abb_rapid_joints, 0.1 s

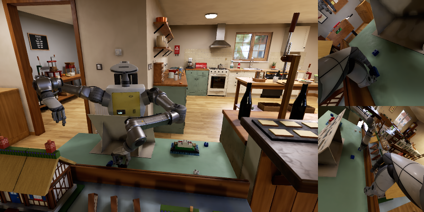R joints 123 113 -103 134 116 -58 -2, 461 -359 262, 0 0 -100, 71 71 0, 35, tips 13 15 134, 16 85 135, 7 47 80, -11 44 71. L joints 79 34 -67 83 116 -72 -60, 624 -16 52, 1 0 -100, 49 87 0, 13, tips 15 -30 134, 16 -71 135, 7 -47 73, -11 -44 65. Torso joints 546. Base. Camera 1398 68 637, -94 14 -30, 15 99 0
T_ROB_R: MoveAbsJ [122.7,112.7,-103.0,133.9,116.3,-57.6,-2.4], vmax, fine, tool0;
T_ROB_R: g_MoveTo 34.8;
T_ROB_R: Set_thumb [12.9,15.4,133.6];
T_ROB_R: Set_index [16.3,85.5,135.2];
T_ROB_R: Set_middle [6.6,47.3,80.1];
T_ROB_R: Set_ring [-10.6,43.8,71.1];
T_ROB_L: MoveAbsJ [79.4,34.1,-67.4,83.5,116.0,-71.9,-60.4], vmax, fine, tool0;
T_ROB_L: g_MoveTo 12.5;
T_ROB_L: Set_thumb [15.3,-30.3,133.6];
T_ROB_L: Set_index [16.1,-71.0,135.1];
T_ROB_L: Set_middle [7.1,-47.1,73.1];
T_ROB_L: Set_ring [-10.8,-43.6,64.9];
Set_torso [546.2];
Set_base [0.0,0.0,0.0];

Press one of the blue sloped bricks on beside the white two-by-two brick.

T_ROB_R: MoveAbsJ [122.6,112.7,-103.1,133.9,116.2,-57.5,-2.5], vmax, fine, tool0;
T_ROB_R: Set_thumb [12.8,15.5,133.6];
T_ROB_R: Set_index [16.3,85.4,135.2];
T_ROB_R: Set_middle [6.6,47.3,80.2];
T_ROB_R: Set_ring [-10.6,43.8,71.2];
T_ROB_L: MoveAbsJ [77.8,45.9,-68.1,97.0,114.8,-64.6,-48.2], vmax, fine, tool0;
T_ROB_L: g_MoveTo 0.0;
T_ROB_L: Set_thumb [19.3,-71.2,114.6];
T_ROB_L: Set_index [25.1,-29.4,114.0];
T_ROB_L: Set_middle [7.1,-47.1,70.1];
T_ROB_L: Set_ring [-10.8,-44.7,61.9];
Set_torso [547.3];
Set_base [-0.1,0.0,0.0];
